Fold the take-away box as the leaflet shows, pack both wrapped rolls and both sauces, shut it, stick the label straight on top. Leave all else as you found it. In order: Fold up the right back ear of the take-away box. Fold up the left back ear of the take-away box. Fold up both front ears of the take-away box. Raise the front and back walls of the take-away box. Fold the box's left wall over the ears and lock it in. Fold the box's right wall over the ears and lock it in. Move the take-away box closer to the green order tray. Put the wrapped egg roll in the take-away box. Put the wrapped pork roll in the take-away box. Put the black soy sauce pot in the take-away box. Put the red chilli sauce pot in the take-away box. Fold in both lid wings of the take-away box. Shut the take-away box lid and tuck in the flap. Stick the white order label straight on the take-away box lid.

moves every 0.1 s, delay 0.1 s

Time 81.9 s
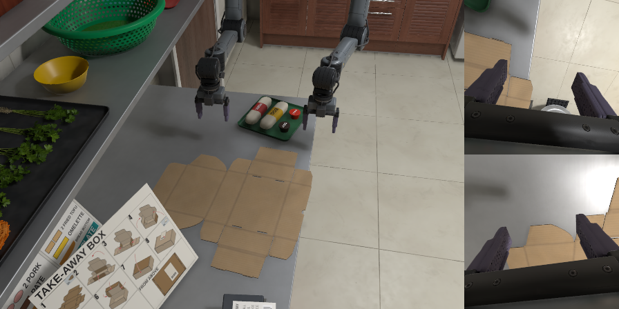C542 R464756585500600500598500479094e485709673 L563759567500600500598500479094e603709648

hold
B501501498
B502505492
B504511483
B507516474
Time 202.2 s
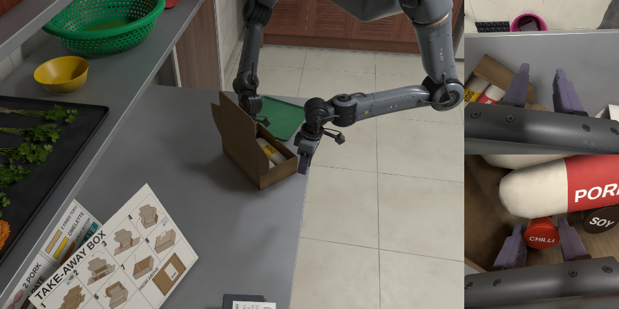C542 R486786564474595483554500416046e508678642 L542753509488599493461489408036e638686518

hold
hold
hold
hold
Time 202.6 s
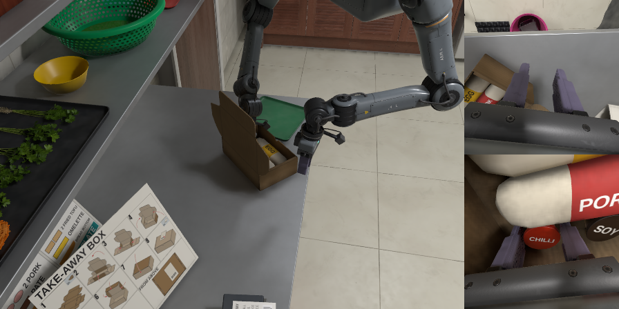C542 R486788564474595483554500416060e509678641 L542753509488599493461489408036e638686518

hold
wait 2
R500493500
R501484501
R503472503
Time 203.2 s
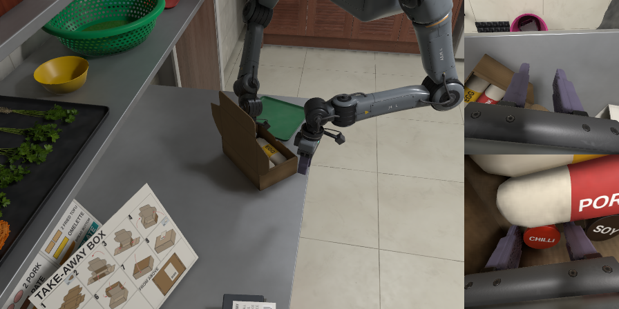C542 R486786564474595483554500416060e508678644 L542753509488599493461489408036e638686518

R505463505
R506460510501497500500e491489525
R507462517502493500497e490487527
R505469527504488500500e491484530
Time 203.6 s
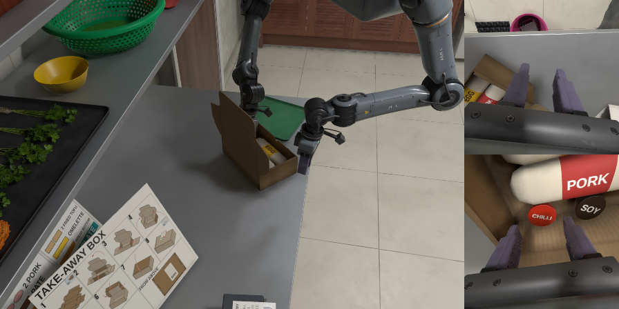C542 R489770567475595483557501418060e505673655 L542753509488599493461489408036e638686518

R505477537506483500500e491480532
R503481542507480500497e490477533
R503483545507478500500e491475533
R503484544507478500497e493474532
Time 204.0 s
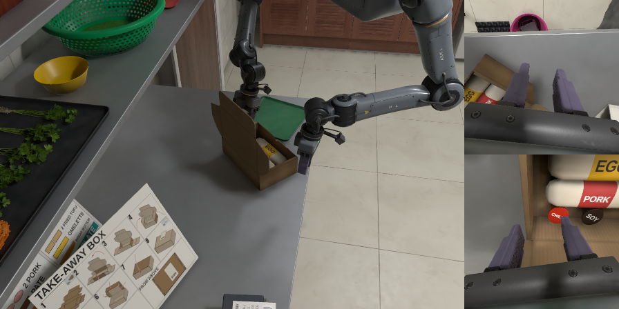C542 R491759583479597485577507436054e502663670 L542753509488599493461489408036e638686518

R503486540506480500500e495475528
R502490530505485500497
R501493520504491500500
R501497509502496500497
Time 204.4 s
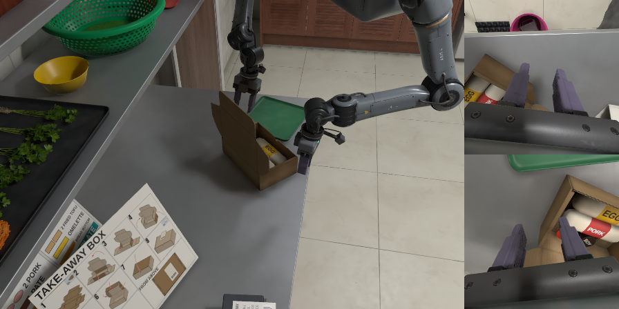C542 R493754599482598488591512459048e501655679 L542753509488599493461489408036e638686518

hold
R500500500500500500497
R500500500
hold
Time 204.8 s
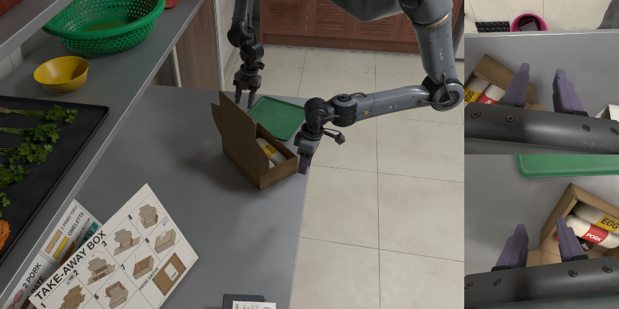C542 R493753600483598489592512462042e501654680 L542753509488599493461489408036e638686518

Re509507504
Re519515507
Re524518507
R500500500500500500497e525518506
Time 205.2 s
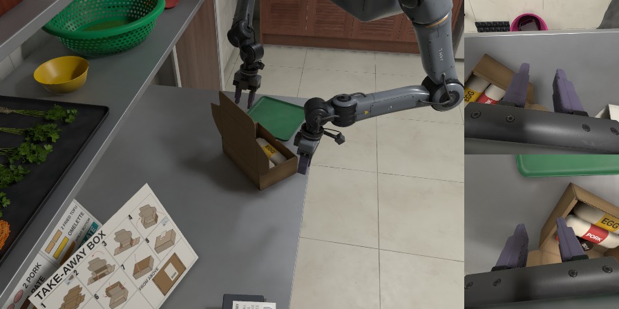C542 R493753600483598489592512462042e508659682 L542753509488599493461489408036e638686518

Re526518505
Re528518503
Re529518502
Re530519500
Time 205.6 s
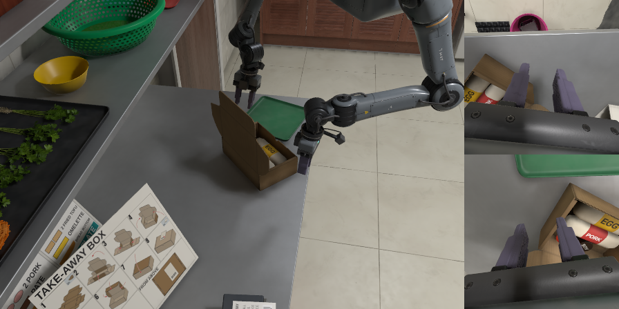C542 R493753600483598489592512462041e520667683 L542753509488599493461489408036e638686518

R500500499e532519498
Re534519495
Re536519493
Re536518491
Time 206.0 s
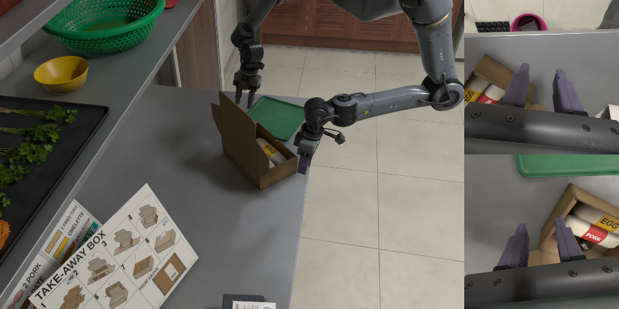C542 R493753600483598489592511462039e535676681 L542753509488599493461489408036e638686518

Re537516488
Re537515486
Re537514484
Re535512483
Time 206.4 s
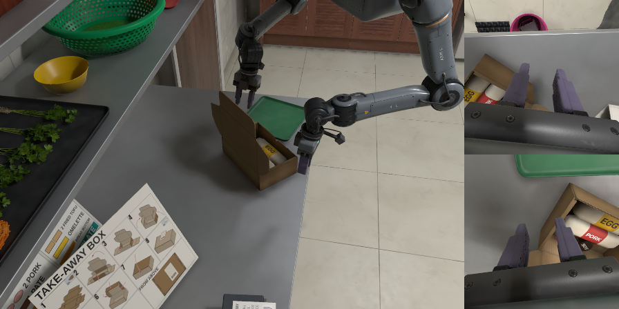C542 R493753600483598489592511462039e551683674 L542753509488599493461489408036e638686518

Re533509482
Re529507483
hold
R499500501
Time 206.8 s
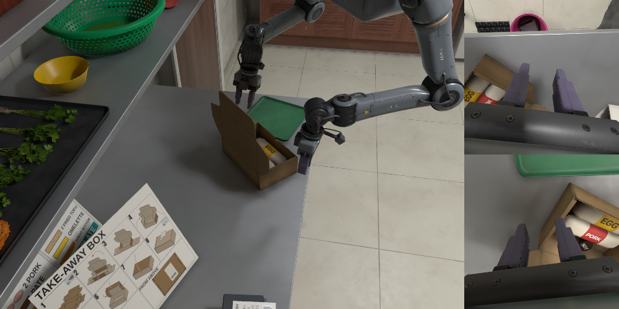C542 R493753600483598489592511461039e562686666 L542753509488599493461489408036e638686518

hold
R500500500
hold
B497499500
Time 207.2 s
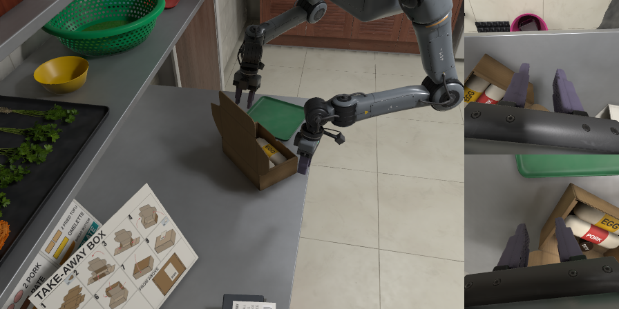C542 R493753600483598489592512462039e562686667 L542753509488599493461489408036e638686518

B487497501
B473493503
B460489504
B453487505
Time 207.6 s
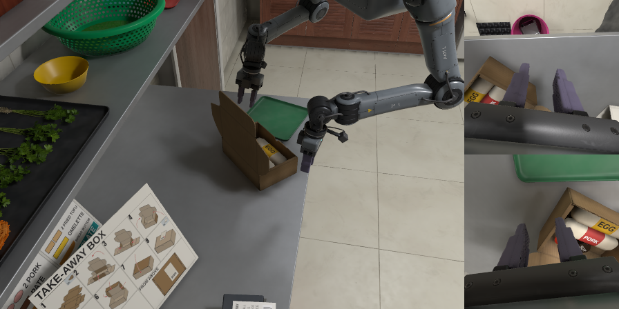C542 R499753605483598489592512462039e570686673 L549753513488599493462489408036e647686525

B453487505
B461490504
B475494502
B491498501
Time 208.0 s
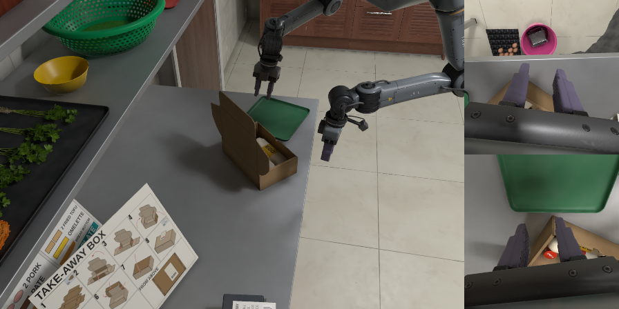C542 R515753617483598489592512463039e583686685 L566753526488599493463489408036e662686537

hold
hold
hold
hold
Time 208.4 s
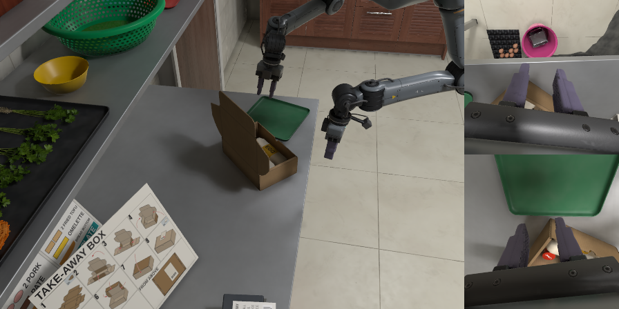C542 R515753616483598488592512463039e582686684 L566753526488599493463489408036e662686537

hold
hold
Re503501498
Re508502495
hold
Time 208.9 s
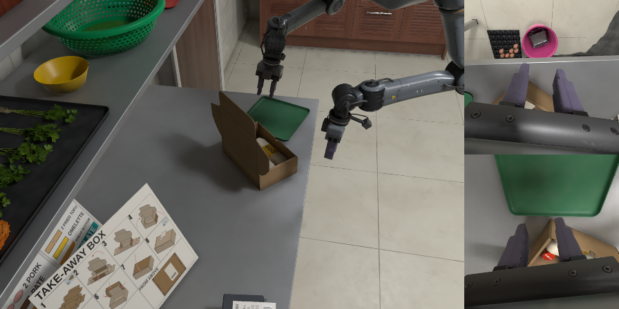C542 R515753617483598488592512463039e584686683 L566753526488599493463489408036e662686537

hold
hold
R492497498504499502500 L493498497500501500504
R483494495508497503500 L485497493501502499500
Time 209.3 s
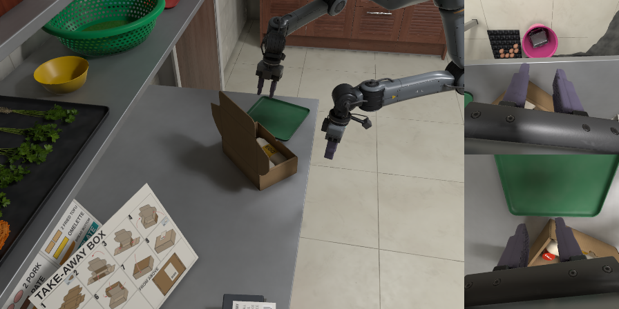C542 R515753617483598489592512464039e583687683 L566753526488599493463489408036e661686537

R470489490512494505500 L472494486502503499500
R462487487515490506500 L464492482502504499500
R455487484513487502500 L458491480502505498500
R453490481508484497500 L456490479502506498500
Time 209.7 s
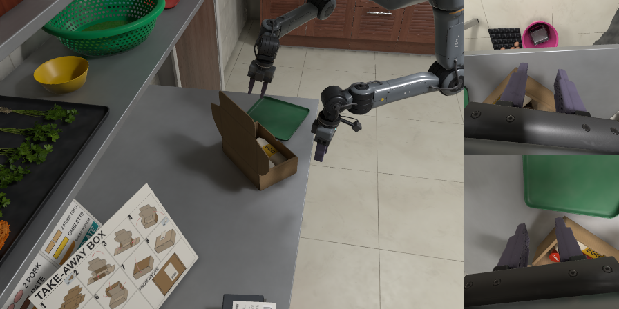C542 R500748613476597506595524479039e567690672 L552750520490599496458492410040e643692543

R454493478502481491500 L456490478502507498500
R455496479499479487500 L458492479502509497500
R457498477498476487500 L461493479501514497500
R459498476498475490500 L465495480500519497500
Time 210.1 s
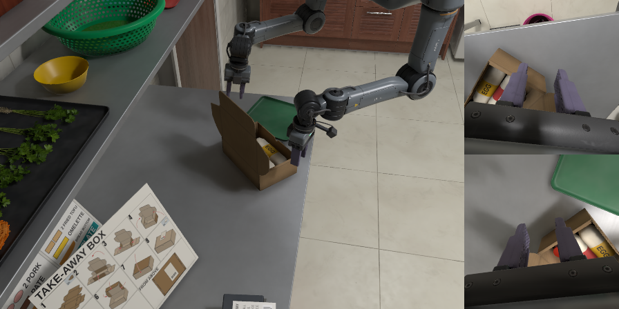C542 R480746604490599502599510509039e551689645 L533746511494600500446497416040e619692540

R462498476499474493500 L471498482499523497500
R466499478501474495500 L476499483499525497500
R475499485501479498500 L482500486500520497500
R485500491500487499500 L488500491500513498500
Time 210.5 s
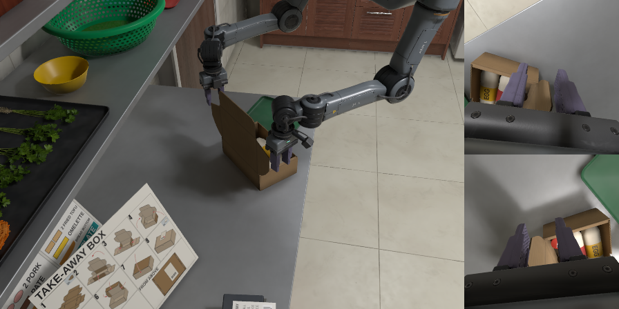C542 R463745594500600500589500546039e529677639 L520745504499600501421500439040e604689532

R495502496500494499500 L496501497
R498500499500498500500
R500500500 L500500500500500500500
hold
